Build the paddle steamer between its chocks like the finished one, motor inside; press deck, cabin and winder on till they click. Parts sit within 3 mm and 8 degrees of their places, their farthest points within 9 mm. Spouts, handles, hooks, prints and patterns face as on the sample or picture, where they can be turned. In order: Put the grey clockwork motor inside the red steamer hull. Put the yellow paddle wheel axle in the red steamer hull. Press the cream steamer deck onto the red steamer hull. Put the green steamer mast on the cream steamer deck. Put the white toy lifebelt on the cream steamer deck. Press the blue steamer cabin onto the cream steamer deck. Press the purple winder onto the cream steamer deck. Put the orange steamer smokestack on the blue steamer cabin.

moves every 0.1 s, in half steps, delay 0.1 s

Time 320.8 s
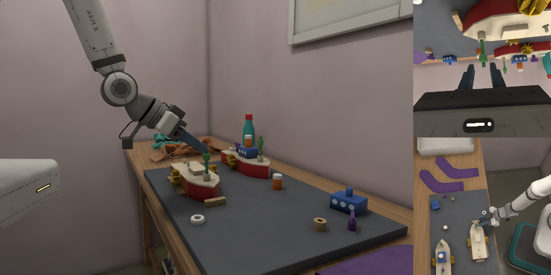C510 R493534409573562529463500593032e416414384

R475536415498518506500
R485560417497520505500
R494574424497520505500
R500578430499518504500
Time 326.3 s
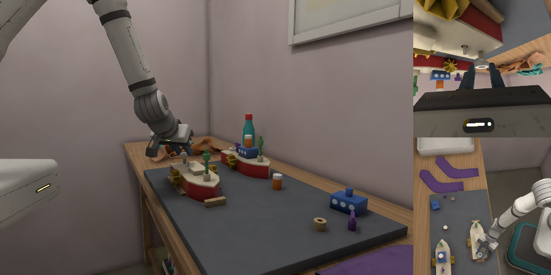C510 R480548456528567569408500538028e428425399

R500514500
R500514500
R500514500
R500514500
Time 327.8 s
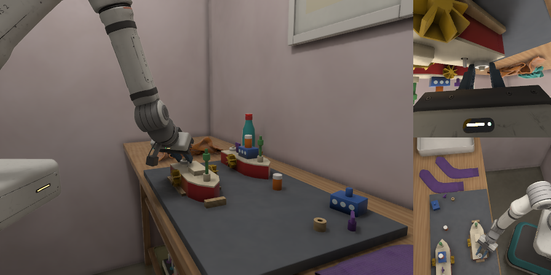C510 R480554456528567569408500538033e432429401

R500500500
hold
R500498500
R497490495
R497476487
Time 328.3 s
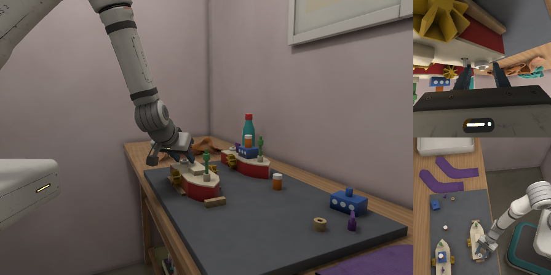C510 R480554456528567569408500538042e432429401

R502456471500502500500
R512442456500506500512
R535446439501510498500
R563458428501512498523
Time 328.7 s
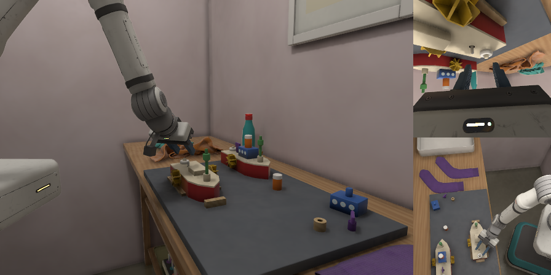C510 R481544449530567568409500541042e427423395

R581474424502514499500
R586484426502516499526
R590490429502518499500
R592494429502518499500
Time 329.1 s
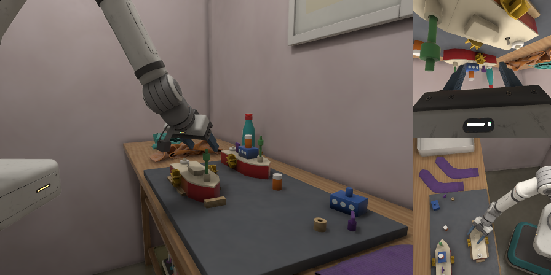C510 R498539434538565566413500550073e428421386

R593498432502518499500
R593502432501518498500
R594504434501518498500
R594506434502516499500
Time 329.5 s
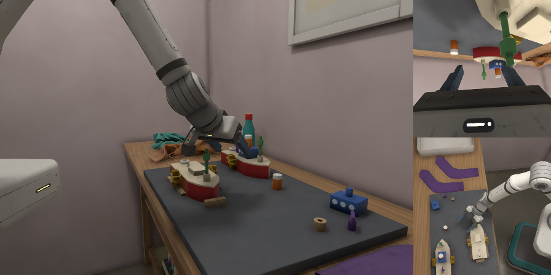C510 R517539420546564561420500560076e435426379

R594508436502516499500
R596512437501518496500
R595514439501518496500
R597518441501518498500
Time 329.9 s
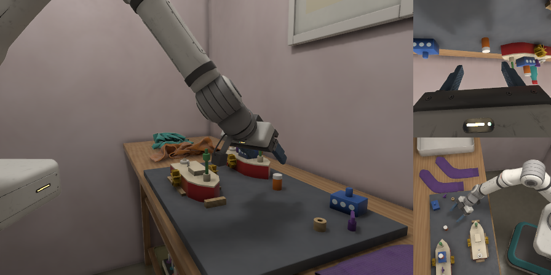C510 R537541407554563556428500569076e444433374

R596520443501516498500
R596524445501516496500
R597530448503516497500
R593536455502516499500
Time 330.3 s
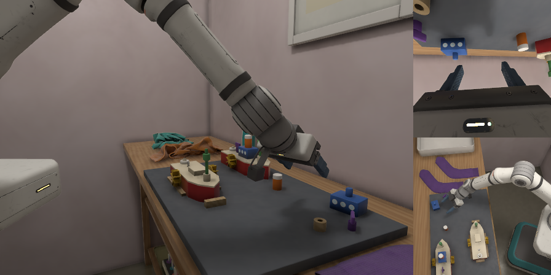C510 R557546396561561550436501577076e453445369

R582540466501512498500
R565540480499510498500
R541534493
R522524502
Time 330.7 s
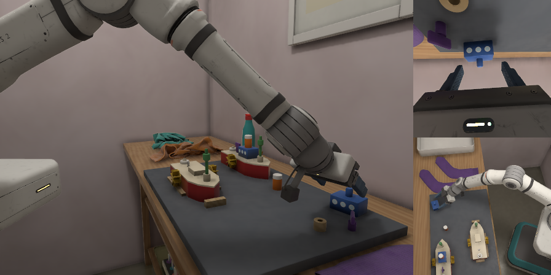C510 R573554389565561546442501582076e461460367

R507510504
R501502502
hold
hold
R503508505502500499500
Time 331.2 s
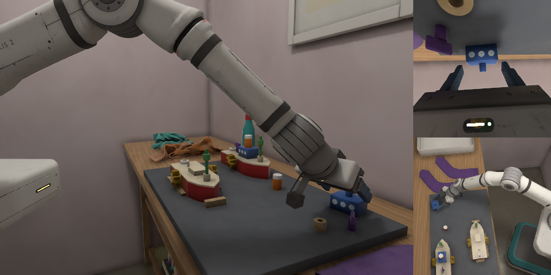C510 R575556390565561545442501582076e463464367

R508516508
R512526509
R512526509500502500500
R509522506
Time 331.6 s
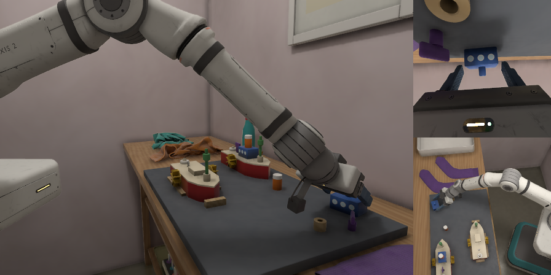C510 R576559391566560546442500582076e465467367

R507514504
R504506501
hold
hold
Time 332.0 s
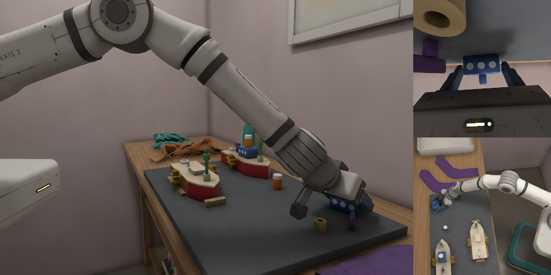C510 R578563392566560545443500582076e466470368

R500500500500500500460
R500500500500500500460
R500500500500500500460
R500498500500500500460
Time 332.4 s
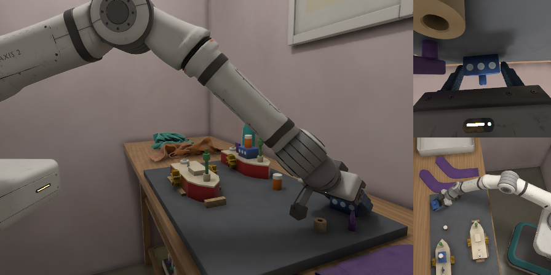C510 R578563392566560545443500582068e466471368

R500498500500500500460
R500498500500500500490
R498498499500500500490
R498486499500500500490
R493472502
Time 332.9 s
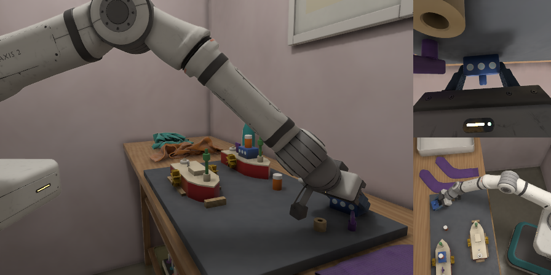C510 R578563392566560545443500582062e466471368

R478450511
R459436520500502500500
R438428529500504500500
R422432535500506500500
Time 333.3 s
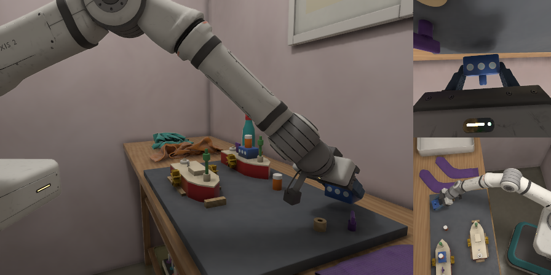C510 R575556394566560545443500582062e462461369

R413440539500506500500
R408446541500506500500
R406452543500506500500
R403456544499506502500
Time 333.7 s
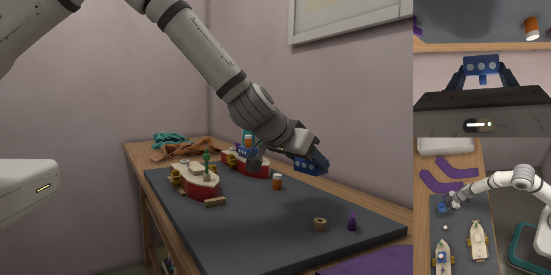C510 R559543400568559542447500585062e450441375

R403462544499506502500
R403466546500506500500
R401472546500506500500
R399474545500506500500
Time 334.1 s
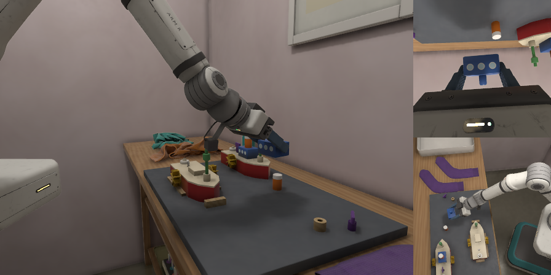C510 R536533410570560538452500588062e436427380

R399480545500506500500
R399486545499508502500
R398496547499508502500
R401508546500506500500
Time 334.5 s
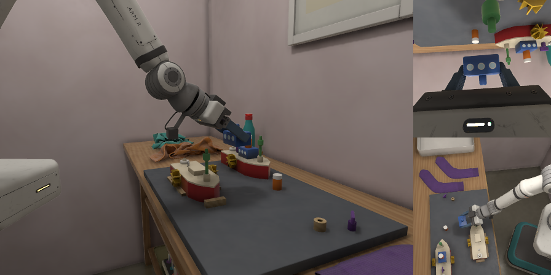C510 R515529419572560535456500590062e422418386

R406528543500506500500
R415546537500506500500
R441564527
R469570514502502501500
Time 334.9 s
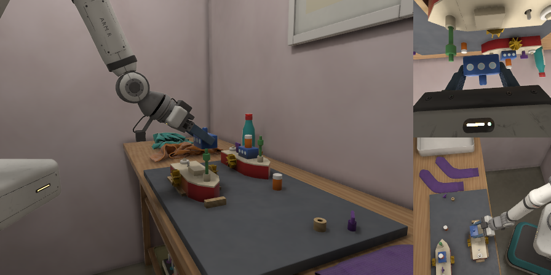C510 R496534428574560531461501592062e416415393

R490560506
R498538501
R498516499
hold
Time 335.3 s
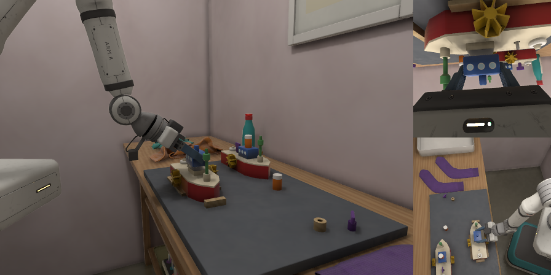C510 R491546430574560531461500592062e424422399

hold
hold
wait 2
R500502500
R500506500
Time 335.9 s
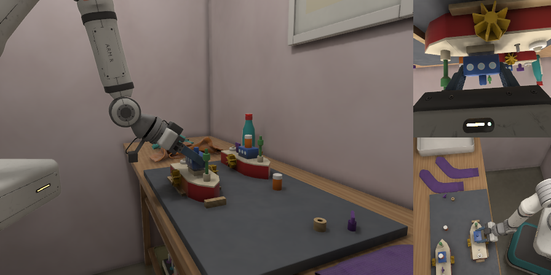C510 R491546429574560531461500592062e425422399

R500510500
R500512500
R500514500
R500514500
